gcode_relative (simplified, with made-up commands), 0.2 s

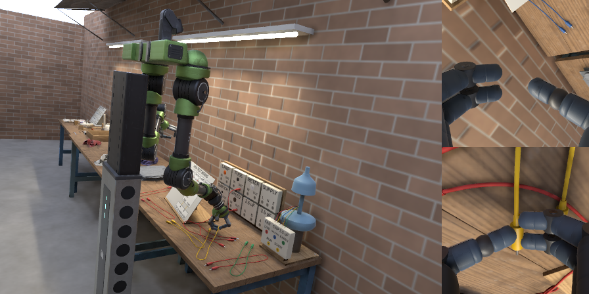R 415 -90 24, 13 13 -98, -77 64 -1, 2, tips 0 -8 126, 12 11 131, -12 11 130. L 361 505 419, 75 -1 -66, -48 69 -55, 24, tips 0 21 130, 12 -20 131, -12 -20 131. Base. Camera -567 -1488 808, 54 82 -19, 84 -53 13

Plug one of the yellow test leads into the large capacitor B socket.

T1 G91 G1 X6.5 Y-25.8 Z23.8 A-1.7 B-2.9 C-7.9 S0.0
T2 G91 G1 X0.0 Y0.0 Z0.0 A0.0 B0.0 C0.0 S23.9
